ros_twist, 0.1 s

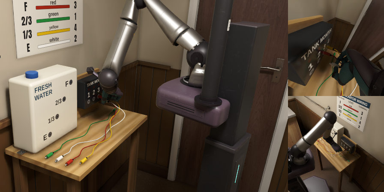R 478 82 894, 39 -1 -92, 21 -97 10, 0, tips 17 36 106, 18 57 108, 7 45 63, -10 43 56, -22 42 51. Base. Camera -423 996 1420, 56 -75 -35, -78 -62 8

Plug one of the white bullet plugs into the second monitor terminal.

twist: {linear: {x: 0.059, y: 0.017, z: -0.011}, angular: {x: -0.02, y: 0.12, z: 0.00}}
gripper: {position: 0.000}
thumb: {thumb_x: 0.000, thumb_y: 0.000, thumb_z: 0.000}
index: {index_x: 0.000, index_y: 0.000, index_z: 0.000}
middle: {middle_x: 0.000, middle_y: 0.000, middle_z: 0.000}
ring: {ring_x: 0.000, ring_y: 0.000, ring_z: 0.000}
little: {little_x: 0.000, little_y: 0.000, little_z: 0.000}
cmd_vel: {linear: {x: 0.000, y: 0.000}, angular: {z: 0.00}}
